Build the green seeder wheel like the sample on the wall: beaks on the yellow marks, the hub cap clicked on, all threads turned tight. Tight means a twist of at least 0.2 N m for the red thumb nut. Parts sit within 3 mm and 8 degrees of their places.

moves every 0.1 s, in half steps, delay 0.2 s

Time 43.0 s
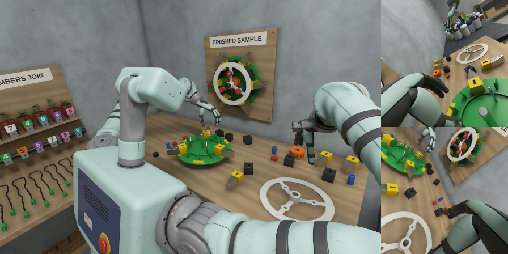C524 R568579374500600500514500599081t513490603i518589604m503590605e553555281 L509589457503598478407511535048t513491605i520430605m505430605e413562475

L530522398511520500500
L530522398511520500500
L530522398511520500500
L530524398510520498500
L530524398510520498500
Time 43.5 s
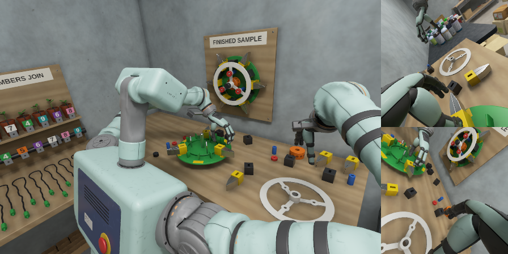C524 R568578374500600500513500599081t513490603i518589604m503590605e553555281 L519597427499600491416504554048t513491605i520430605m505430605e433560471

L527528406511520497500
L523536419508518497500e566506466
L515540442506512497500
L504538473
L497526492
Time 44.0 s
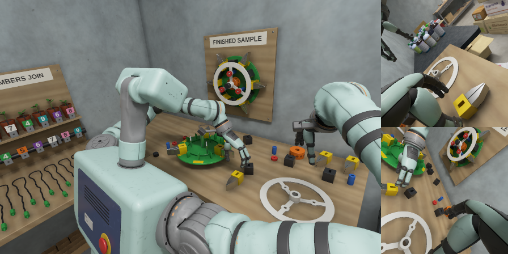C524 R568579374500600500513500599081t513490603i518589604m503590605e553555281 L526606405499600499426500567048t513491605i520430605m505430605e449559464

L497510500
L496500501
hold
hold
hold
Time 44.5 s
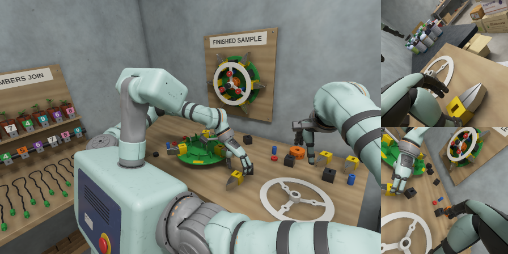C524 R568579374500600500513500599081t513490603i518589604m503590605e553555281 L526611403500600500427500568048t513491605i520430605m505430605e452562463

hold
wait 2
L497512503t500495500i500505500m500505500
L496528504
L496532501t500495500i500505500m500505500
L497528500t500496500i500505500m500505500
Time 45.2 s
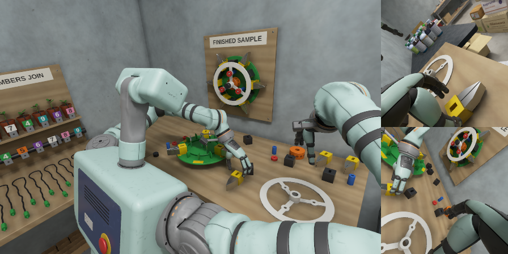C524 R568579374500600500513500599081t513490603i518589604m503590605e553555281 L526613403500600500427500568044t513489605i520433605m505433605e452563463

L497516500t500496500i500505500m500505500
Lt500496500i500505500m500505500
Lt500496500i500505500m500505500
Lt499500500i500501500m500501500
Lt501488498i499505499m500505498
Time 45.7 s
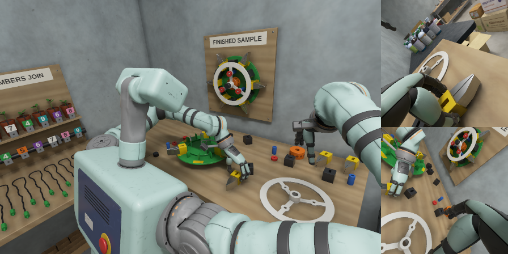C524 R568579374500600500513500599081t513490603i518589604m503590605e553555281 L526619403500600500427500568032t513484605i520439605m505440606e452567464

Lt502475493i498511497m500510496
Lt503467488i498515495m499515494
hold
Lt503468488i498517495m499517494
Lt503469488
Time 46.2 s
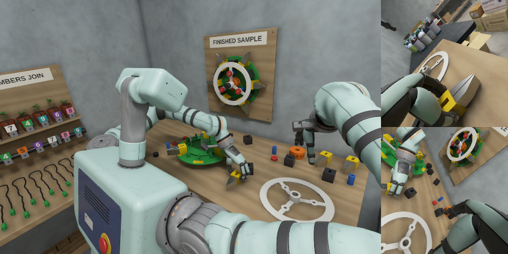C524 R568579374500600500513500599081t513490603i518589604m503590605e553555281 L526619403500600500427500568028t513481604i520441605m505441605e452567464

L499494499
L497480500
L493464502500498500500
L482454510500492500500
L468448522500486500500
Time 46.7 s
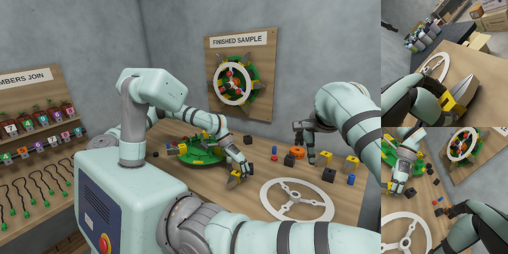C524 R568579374500600500513500599081t513490603i518589604m503590605e553555281 L526616404500600500426500568028t513481604i519441605m504441605e452566464

L448450536500480500500
L433452546500472500500
L427454552500470500500
L426454553500468500500e401460516
L426454553501468501500e401462507
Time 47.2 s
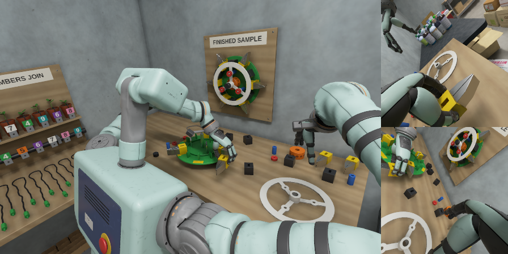C524 R568579374500600500513500599081t513490603i518589604m503590605e553555281 L514604413500600500415500553028t513481604i519441605m504441605e438556468

L427456552500470503500e402472503
L433472549499472501500
L441490543500474500500
L464512526501484501500
L486522509t501469488i499517495
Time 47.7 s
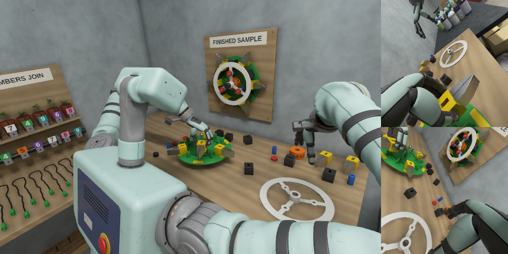C524 R568579374500600500513500599081t513490603i518589604m503590605e553555281 L494595428501600500403501524028t513481604i519441605m504441605e407547470

L496516501
hold
hold
hold
hold
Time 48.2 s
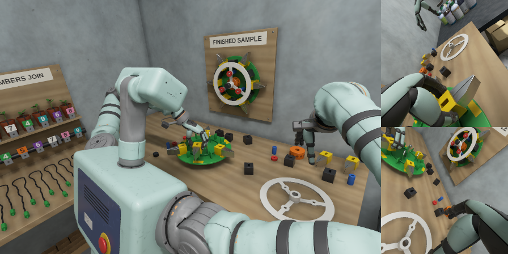C524 R568579374500600500513500599081t513490603i518589604m503590605e553555281 L492598429500600500403500522028t512481604i519441605m504441606e405549470

hold
L500498497
hold
hold
hold
L497500500497500500500
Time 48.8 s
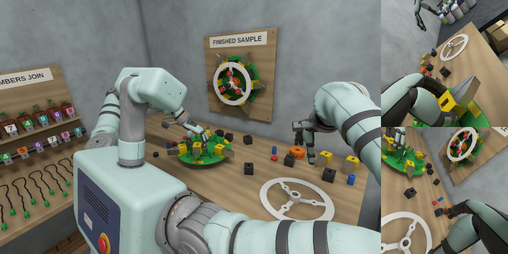C524 R568579374500600500513500599081t513490603i518589604m503590605e553555281 L492598429500600500403500522028t512481604i519441605m504441606e406549470

L499504501
L500506503496500499500
L499506501494500500500
L496506501
L497506500499500499500
L499508499
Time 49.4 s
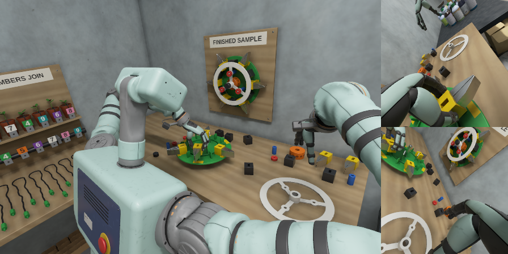C524 R568579374500600500513500599081t513490603i518589604m503590605e553555281 L492600429500600497403501522028t512481604i519441605m504441606e405551471

L499508499
L497508500
L497506500
L496506499
L497506497t504469488m500517493
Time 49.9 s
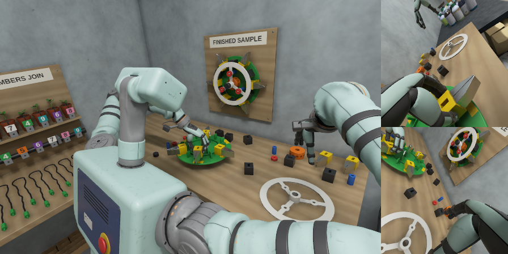C524 R568579374500600500513500599081t513490603i518589604m503590605e553555281 L493603429500600496403501522028t512481604i519441605m504441606e405552472

L499506499
L497508500
L497508500
L497506500
L499506499t501483496i499509498m500509497
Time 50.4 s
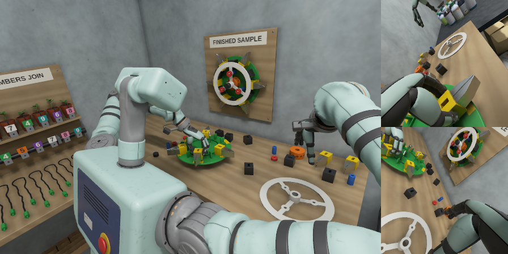C524 R568579374500600500513500599081t513490603i518589604m503590605e553555281 L492606429500600496403501523028t512481604i519441605m504441606e406553472

Lt500501500i500501500m500501500
Li500499500m500499500
L497500500t500501500i500498500m500498500
Lt500501500i500498500m500498500
L497498500t500502500i500497500m500497500
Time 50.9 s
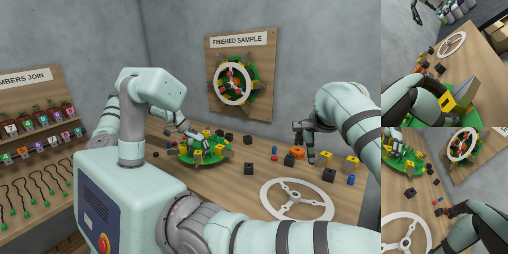C524 R568579374500600500513500599081t513490603i518589604m503590605e553555281 L493607429500600496403501522031t512484605i519440605m504440606e406554473

Lt500507500i500493500m500493500
Lt500505500i500494500m500494500
Lt501503500i500497500m501497500
Lt501500500
L497488500
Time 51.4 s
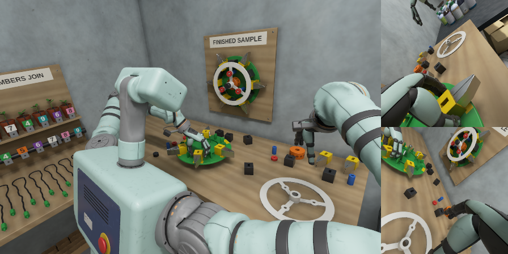C524 R568579374500600500513500599081t513490603i518589604m503590605e553555281 L492608429500600496403501522044t512489605i519433605m505433606e406554473

L497472500t500499500
L493458504500498500500t500505500i501495500m500495500
L485452513t500510500i501489500m500489500
L471456530500494500500t500515500i500485500m500484500
L454464553500488500500t500517498i500486499m500483499
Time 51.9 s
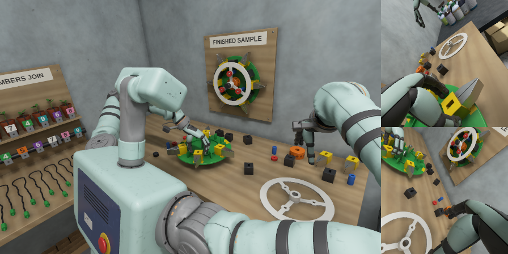C524 R568579374500600500513500599081t513490603i518589604m503590605e553555281 L492603430500600496402501522045t513490605i520432606m505432606e404552472

L440472570501484501500t500512498m500488499
L433476580501482501500i500493499
L432478582501482501500
L432478582501482501500
L433478580503482500500
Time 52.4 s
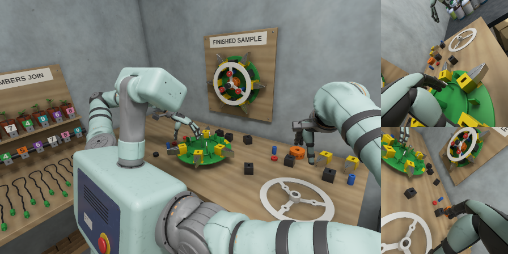C524 R568578374500600500513500599081t513490603i518589604m503590605e553555281 L479594445501600497401501510081t513509603i520413605m506411605e384553467

L432478582503482503500
L432478582503482503500
L433478580503482503500
L433478580503482503500
L437478576501484501500
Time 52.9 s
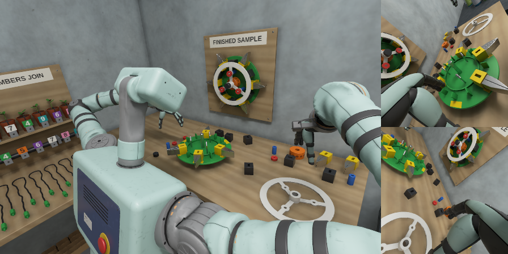C524 R568578374500600500513500599081t513490603i518589604m503590605e553555281 L461588468501600498400501494081t513510603i520410604m506411605e366556457

L447482563501486501500
L461486546501488501500
L478490526
L492494509
hold
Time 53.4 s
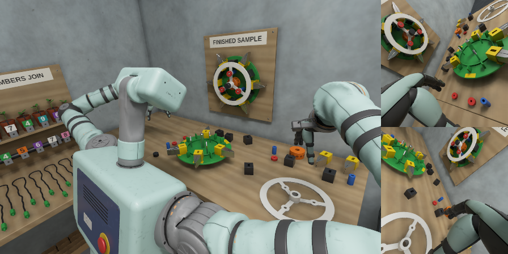C524 R568578374500600500513500599081t513490603i518589604m503590605e553554281 L446584486500600499402500480081t513510603i520410604m506411605e359557452

L499498499
hold
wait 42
B500500502
B500500512
B500500529
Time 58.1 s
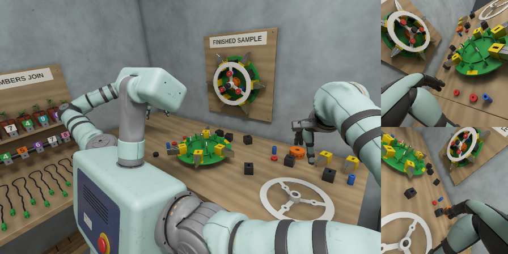C524 R568578374500600500513500599081t513490603i518589604m503590605e553554281 L444583488500600499402500479081t513510603i520410604m506411605e359557452

B500500545
B500500554
B500500556
B500500550
B500500537
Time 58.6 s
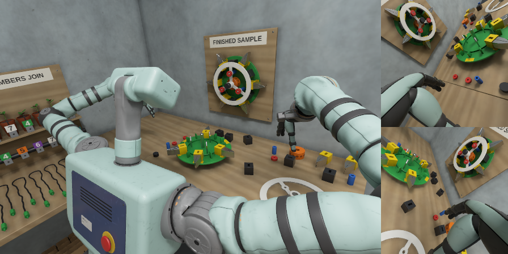C524 R560578396500600500497500600081t513490603i518589604m503590605e561554302 L419583488500600499407500463081t513510603i520410604m506411605e341557438

B500500519
hold
hold
hold
hold
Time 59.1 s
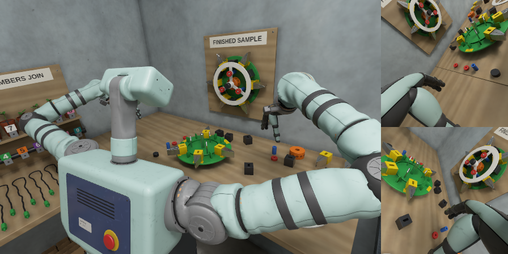C524 R556578405500600500490500599081t513490603i518589604m503590605e564554311 L409583486500600499410500456081t513510603i520410604m506411605e335557431

hold
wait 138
R505496497
R521494496503500501500
R543494494506500498500
R567494493508500497500
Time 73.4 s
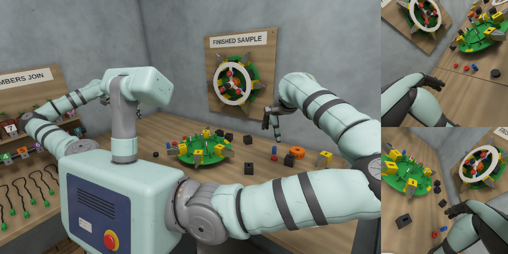C524 R556578405500600500490500599081t513490603i518589604m503590605e564554311 L409583486500600499410500457081t513510603i520410604m506411605e335557431

R586498493511498498500e512528500
R597508493511496498500e518540505
R600520498510492496500e521542518
R598532502508488495500e521540527
R592544511505484492500e522542538
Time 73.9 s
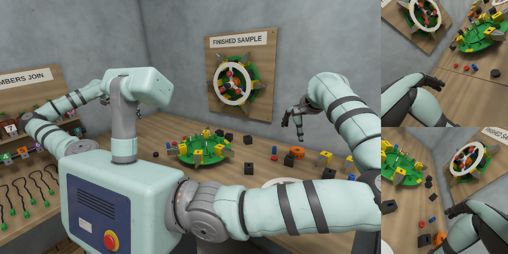C524 R576579404501600508488492599081t513490603i518589604m503590605e567563311 L409583486500600499410500457081t513510603i520410604m506411605e335557431

R578550522503480489500e523534556
R563550533499478487500e522532562
R551544539498476485500e517518568
R536536539497476483500e511506566
R525526536495476482500e507500564
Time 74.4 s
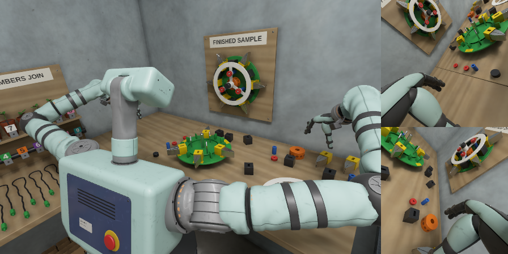C524 R600591409505599512471490595081t513490603i518589604m503590605e572572323 L409583486500600499410500456081t513510603i520410604m506411605e335557431

R519514533495480482500e503494557
R513506525498484485500e499494540
R507500515498490489500e500496531
Re501500516
hold
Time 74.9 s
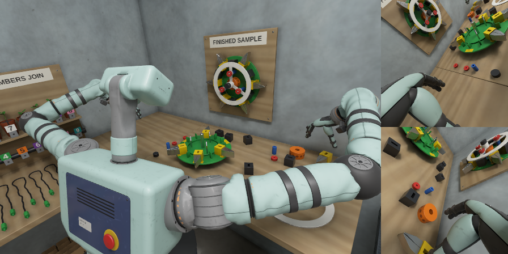C524 R608598419517598511451498587081t513490603i518589604m503590605e574572337 L409583486500600499410500457081t513510603i520410604m506411605e335557431

R498498497
hold
hold
hold
hold
hold
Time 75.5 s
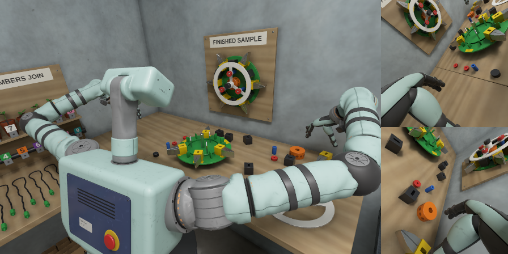C524 R609598420519598511450500586081t513490603i518589604m503590605e574571338 L409583486500600499410500456081t513510603i520410604m506411605e335557431

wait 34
Ri501500500m501500500
Ri502500500
Rm502500500
hold
hold
hold
hold
hold
hold
hold
hold
hold
hold
hold
hold
hold
hold
hold
hold
hold
hold
hold
hold
hold
hold
hold
hold
hold
hold
hold
R499500498502498499500i500499501
R507510500t500506501i500491501m500494500
R518524503501496497500t500511501i500486501m500488500
R530542507502492496500t500512501i500488500m500488500
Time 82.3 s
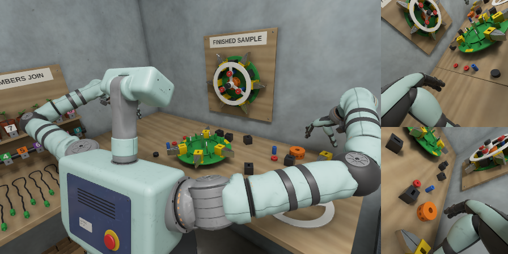C524 R609599420519597512449500586081t513490603i520588605m506589605e574572338 L409583486500600499410500456081t513510603i520410604m506411605e335557431

R536552508502490496500t500512500i500490500m500488500
R530542507502492496500t500504500i500496500m500495500
R519528504502496496500t500505500i500497500m500495500
R508512502501498497500t500505500m500498500
Rt501519499i500493500m500492499
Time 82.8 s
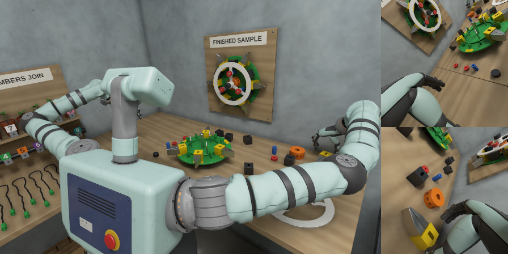C524 R617611422520597515443499582055t513505605i520571606m505574605e574578346 L410583487500600499410500456081t513510603i520410604m506411605e335557431

Rt500501500i501500500m500499500
Rt500497500i500501500m500499500
Rm500502500
hold
R498498497
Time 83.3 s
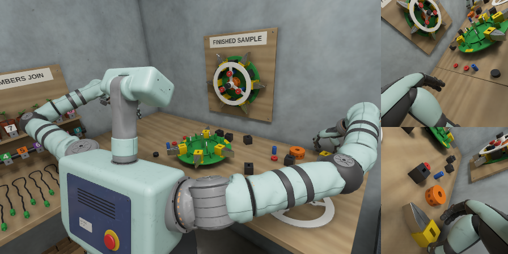C524 R618612423521597515443500582047t513510605i520570606m505570605e574579347 L409583486500600499410500456081t513510603i520410604m506411605e335557431

hold
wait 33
R499510498t500501500i500499500m500499500
R500524500t500505500i500496500m500495500
R500530500
R499528498t500505500i500495500m500495500
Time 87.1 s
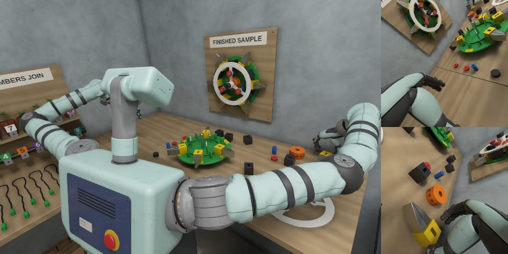C524 R618614423521597515443500582048t513509605i520570606m505570605e574580347 L409583486500600499410500456081t513510603i520410604m506411605e335557431

R498514497t500504500i500495500m500495500
Rt500504500i500495500m500495500
Rt500504500i500494500m500495500
Rt500504500i500494500m500495500
Rt499500500i500497500m500495500
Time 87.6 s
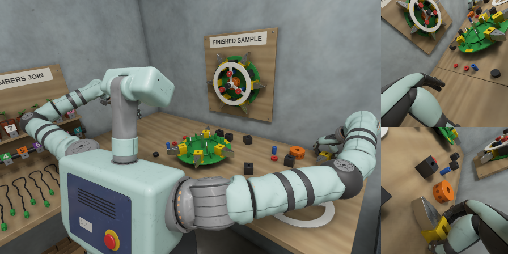C524 R618619423521597515443500582035t513515605i520563606m505562605e574582347 L409583486500600499410500457081t513510603i520410604m506411605e335557431

Rt500512498i500495499m500496499
Rt502525493i499490497m499492497
Rt503534487i498485495m499487494
Rt503532488
Rt503532488i498482495m500484494
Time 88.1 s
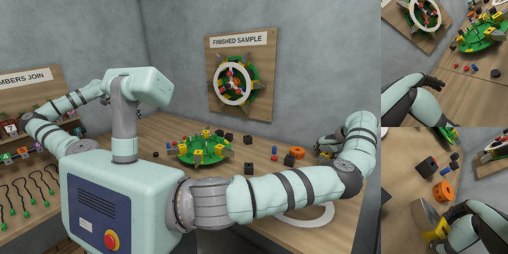C524 R618619423521597515443500582029t513518605i520559606m505559605e574582347 L409583486500600499410500456081t513510603i520410604m506411605e335557431

hold
hold
hold
hold
hold
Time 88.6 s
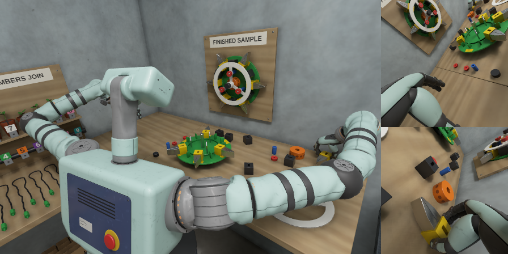C524 R618619423521597515443500582028t513519605i520559606m506559605e574582347 L409583486500600499410500457081t513510603i520410604m506411605e335557431

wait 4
R496478498
R494460499
R485448502500504500500
R468444509500508500500
R442452517500516500500e499472465
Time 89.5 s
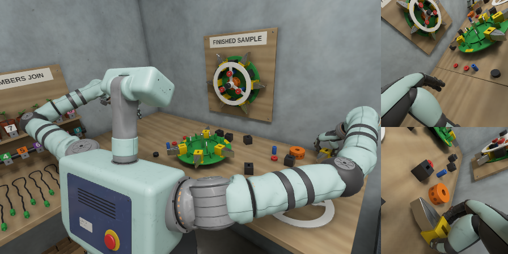C524 R618614423521597515443500582028t513519605i520559606m506559605e574580347 L409583486500600499410500456081t513510603i520410604m506411605e335557431

R419464525500522500500
R402474528501526502500
R397478532503528501500
R398480533503528501500t504532487
R398478533501528502500
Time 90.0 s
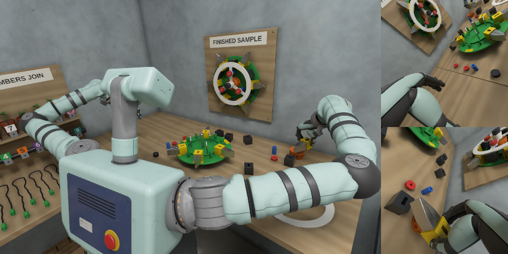C524 R598604429524596510460500592028t513519605i520559606m506559605e574573338 L409583486500600499410500457081t513510603i520410604m506411605e335558431

R398478533499528503500
R398478533501528502500
R400478532501528502500
R399478531501528502500
R399478531501528502500e485476571
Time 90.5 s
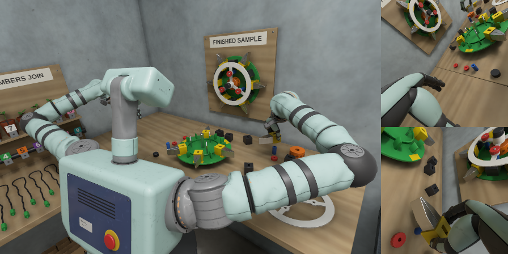C524 R570599439526596504486500599028t513519604i520559606m506559605e573568341 L409583486500600499410500456081t513510603i520410604m506411605e335558431

R400478532501528502500e478476582
R398478533501528502500e471476589
R400480532499528503500e461472593
R400478532501528502500e450460590
R400478532501528502500e439458591
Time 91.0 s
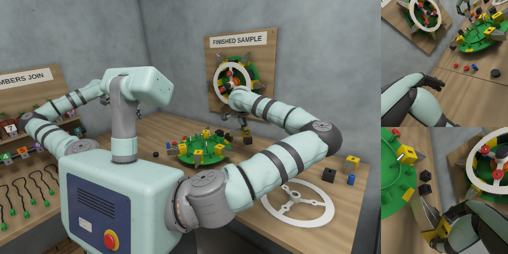C524 R540593449526597496515500599028t513519604i520559606m506559605e566560366 L409583486500600499410500456081t513510603i520410604m506411605e335557431

R400478530500528500500
R400478530500528500500
R402480531501528502500
R402480531501528502500
R403478530503528501500
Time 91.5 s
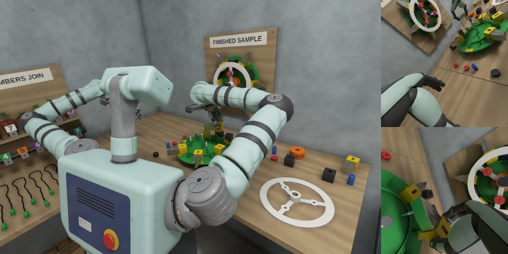C524 R515589457524596489539500592028t513519604i520559606m506559605e550550384 L409583486500600499410500456081t513510603i520410604m506411605e335557431

R403478530503528501500
R403488530501526502500
R408504527501524502500
R432534519503518501500
R461558510502512499500
